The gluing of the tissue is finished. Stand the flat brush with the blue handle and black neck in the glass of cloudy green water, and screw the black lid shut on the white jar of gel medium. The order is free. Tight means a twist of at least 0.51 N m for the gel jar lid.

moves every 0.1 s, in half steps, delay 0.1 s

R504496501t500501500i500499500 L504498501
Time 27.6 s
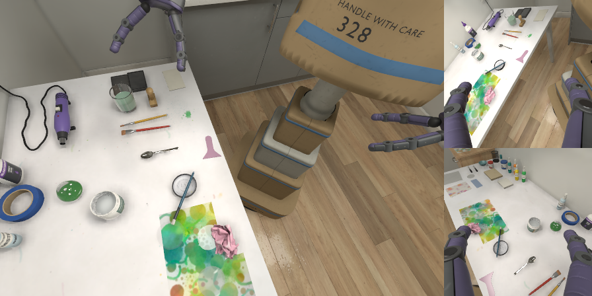C563 R466577339476555420405503531126t500426646i500574647e479562443 L589587307426560529558534574126t500575646i500426647e690563274

R500504498497508487500t500512500i500488500
R493516493490522469500 L502498500
R486528487486536450500t500511499i500489499
R481538484482548431500t500507499i500490499
R481544482477554422500t500506500i500489500
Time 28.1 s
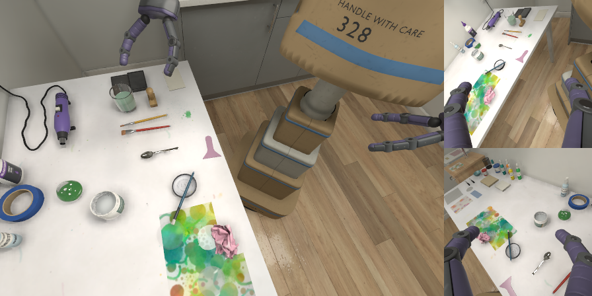C563 R463582337475555421418532548105t500439646i500560647e479562442 L589588307426561529558534574126t500575646i500426647e690563274

R483546482476558419500t500505500i500488500
R485546483476558418500t500506500i500488500e497496495
R488546481476558418500t500507500i500488500
R491546482476560419500t500508500i500488500
R493546482476560419500t500508500i500488500
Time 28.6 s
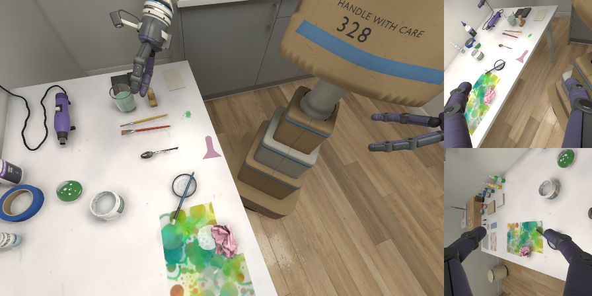C563 R458596331476557422497580559078t500449646i500543647e479562441 L589588307426561529558534574126t500575646i500426647e690563274

R495546483476560419500t500508500i500488500
R497546483476560418500t500508500i500488500
R501544484476560419500t500508500i500488500
R503544484475560421500t500511500i500490500e484484476
R506546483475560421500t500512500i500495500e481480472
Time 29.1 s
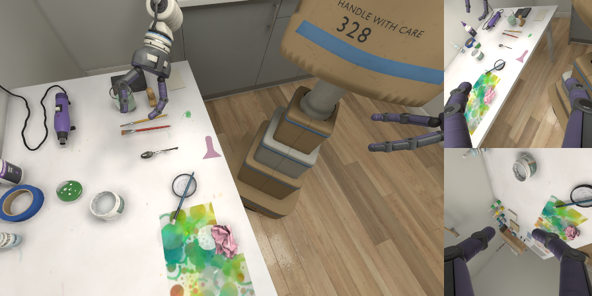C563 R457609326476558423580558518048t500461646i500526647e476562437 L589588307426561529557534574126t500575646i500426647e690563274

R507546485477560422500t500512500i500496500e485496472
R509544486478560420500t500512500i500498500e499536477
R513546486476562419500t500507498i500487496e515574487
R517546485475562421500t500504500i500499500
R519544486477560422500t500508498i500489496
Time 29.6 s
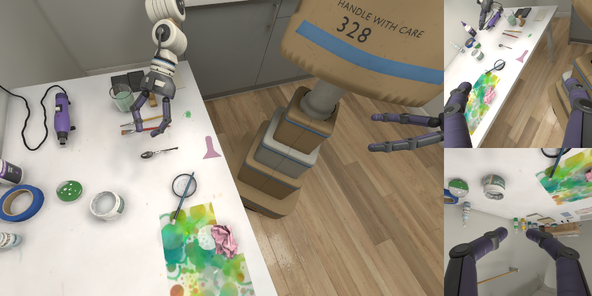C563 R459623322475560424590486460021t500478645i500516645e475568432 L589588307426561529558534574126t500575646i500426647e690563274

R521546486476562419500t500501501i500506502
R523546486477562422500
R525546487477562424500
R527546487477564424500
R529546488477564422500i500501500
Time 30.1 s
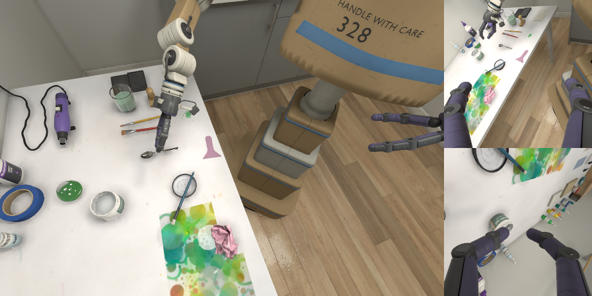C563 R465637317476561425521428434024t500480646i500520647e485589428 L589588307426561529558534574126t500575646i500426647e690563274

R533544488477564424500
R535546489477564424500
R537548489477564424500
R539546488477564424500
R543546490477566424500
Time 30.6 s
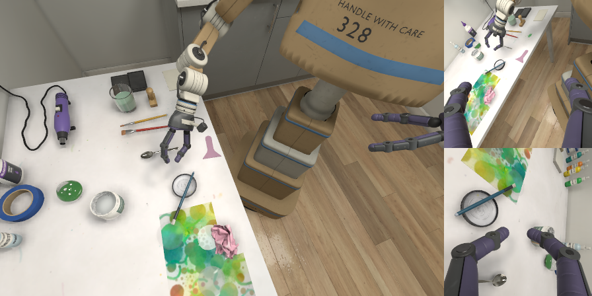C563 R474650314476563426432435466024t500479646i500520647e502607422 L589588307426561529558534574126t500575646i500426647e690563274

R545546491478564426500
R545544491478562428500
R538538492480556437500
R530528494487542454500
R519518498492526472500
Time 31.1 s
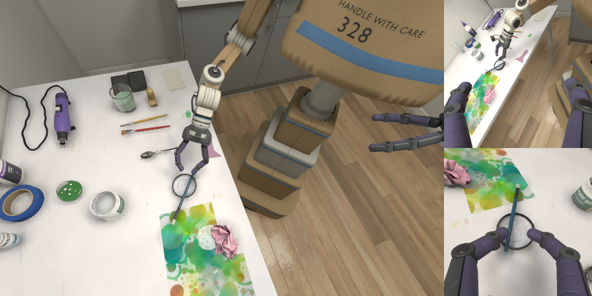C563 R485662311477564427403491523024t500479646i500520647e525617415 L589588307426561529558534574126t500575646i500426647e690563274

R508506502
hold
R500496500500500500500
hold
R500498502
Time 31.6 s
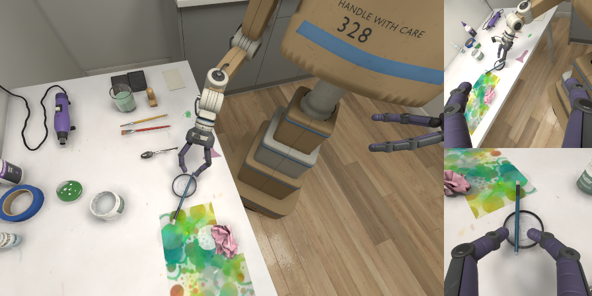C563 R486664310476564427405500531024t500479646i500520647e530618413 L589588307426560529557534574126t500575646i500426647e690563274

R502498502
R500502498t500502500i500498500
R495518483t500508497i500488496
R490534469t500504500i500496500
R488540469t500510496i500485494
R491540476t500497501i500503501
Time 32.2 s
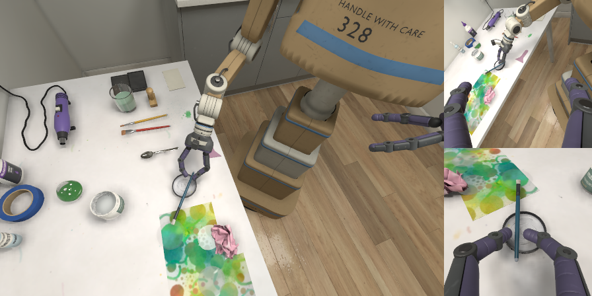C563 R485669306476564427405500531012t500485644i500513645e529618408 L589588307426561529557534574126t500575646i500426647e690563274

R497532487t500507498i500489496
R499520496t500496503i500507504
Rt500497502
R500502502t500495502i500508503
R500498500i500504501
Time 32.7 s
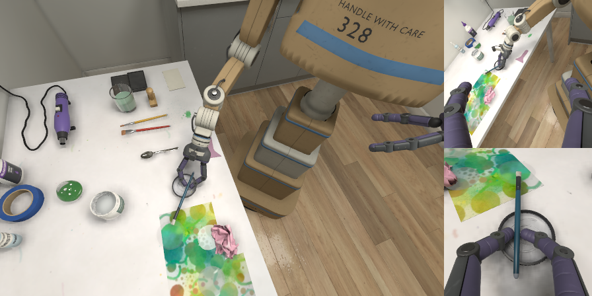C563 R484676302476564427405500531011t500485646i500513646e527618403 L589588307426560529557534574126t500575646i500426647e690563274

Rt500499500i500501500
hold
Rt500501500
R501496504
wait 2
Rt500502500i500498500
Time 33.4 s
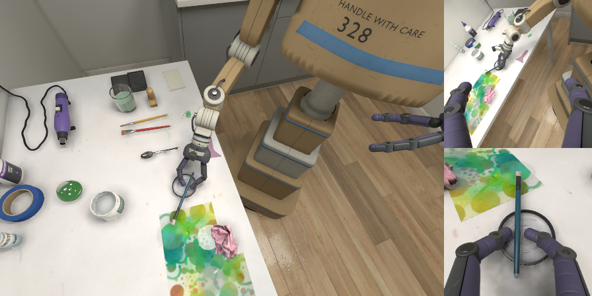C563 R484676303476564427405500531016t500484646i500516647e528618403 L589588307426560529557534574126t500575646i500426647e690563274

Rt500505500i500495500
Rt500505500i500495500
Rt500505500i500494500
Rt500505500i500494500
Rt500502499i500498499
Rt500505497i500493496
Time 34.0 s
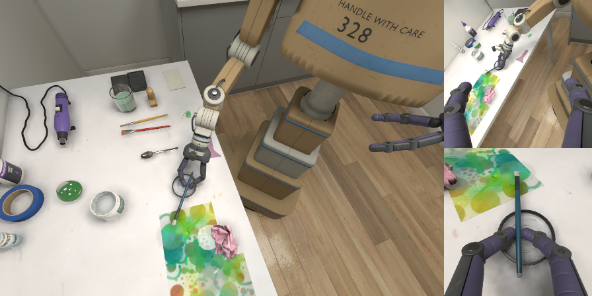C563 R484676302476564427405500531005t500489647i500511648e527618403 L589588307426560529558534574126t500575646i500426647e690563274

Rt500508496i500487494
Rt500510496i500485493
Rt500509496
Rt500509496
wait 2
R496466507502498502500
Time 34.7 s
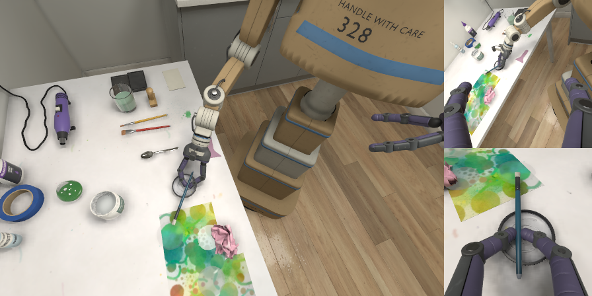C563 R484676302476564427405500531003t500490646i500510646e527618403 L589588307426560529557534574126t500575646i500426647e690563274

R490432518503496507500e488496530
R474410539509490524500
R462402557518480542500
R451402572526474554500
R445408581530470563500
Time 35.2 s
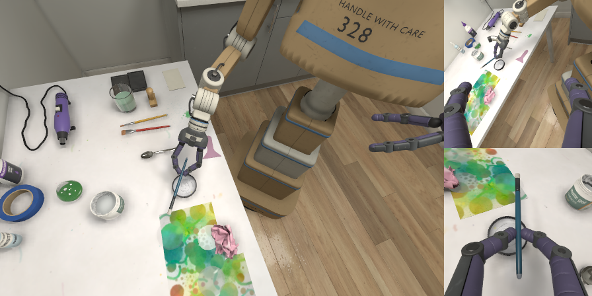C563 R478659310471565430404481522003t500490646i500510646e523617413 L589588307426560529558534574126t500575646i500426647e690563274

R442412586535468566500
R439416590539468567500
R438422595545468568500
R437430597549466569500e441424578
R440440596554468566500e455422572
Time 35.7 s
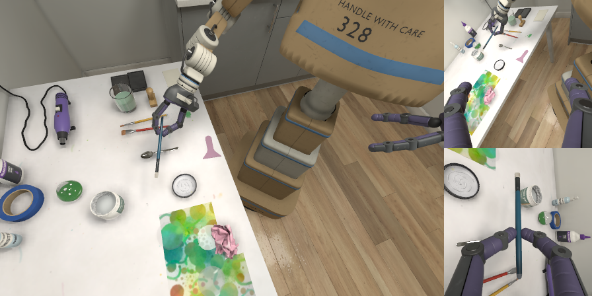C563 R462636334450563441433429480003t500490646i500510646e507604434 L589588307426560529558534574126t500575646i500426647e690563274

R439446598557470563500e477428565
R441454600559472559500e498440559
R441464600564472558500e518456553
R440472604568474557500e531468547
R439480606569476553500e539478541
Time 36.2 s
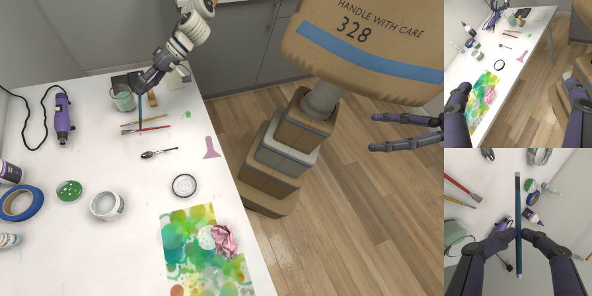C563 R446624360431557455490431428003t500490646i500510646e503585453 L589588307426560529558534574126t500575646i500426647e690563274

R441488606570478549500e556504528
R445494601568480547500e569528514
R454498586557486538500e560532504
R466498565543490527500e536518501
R483496535523496515500e516508501
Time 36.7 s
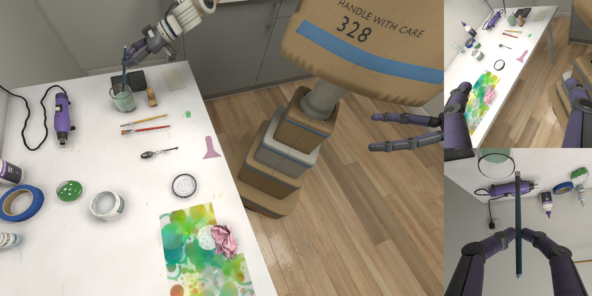C563 R431621387417547471527488404003t500490646i500510646e516585460 L589588307426561529558534574126t500575646i500426647e690563274

hold
hold
hold
hold
hold
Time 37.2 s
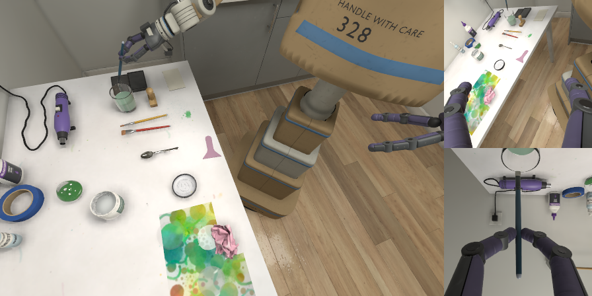C563 R428621391414545474529500404003t500490646i500510646e518586460 L589588307426561529558534574126t500575646i500426647e690563274

hold
R504498499
hold
R502496500
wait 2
R500526502
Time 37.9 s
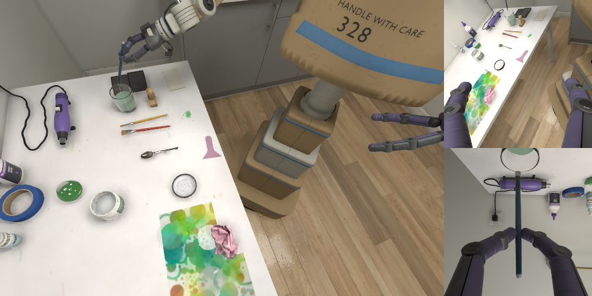C563 R428621391414545474529500404003t500490646i500510646e518586460 L589588307426561529558534574126t500575646i500426647e690563274

R498556500
R496572499
R494580499
R496574501500498500500
R498558500
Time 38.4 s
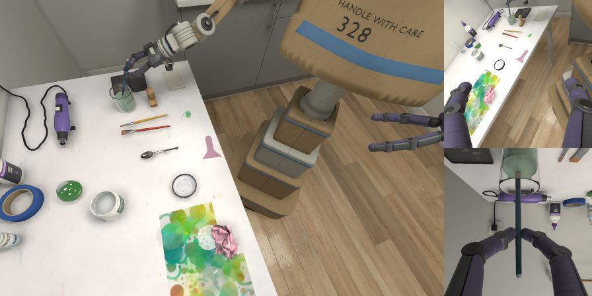C563 R427639390414544474529500404003t500490646i500510646e521594454 L589588307426561529558534574126t500575646i500426647e690563274

R500540500
R502520500
R502508502
hold
hold
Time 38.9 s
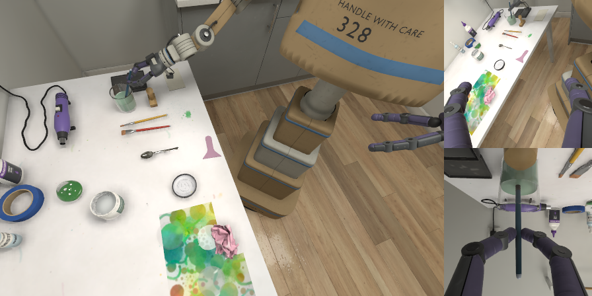C563 R426647390414544473530500404003t500490646i500510646e521598450 L589588307426561529558534574126t500575646i500426647e690563274

R502496500
Rt500507497i500489496 Lt500495500i500506500
Rt500502499i500496499 L500496498499504504500t500488500i500512500
R504494503t500499500i500501500 L497494493498508508500t500488500i500512500
Rt500497500i500503500 L495494487498512512500t500490500i500511500
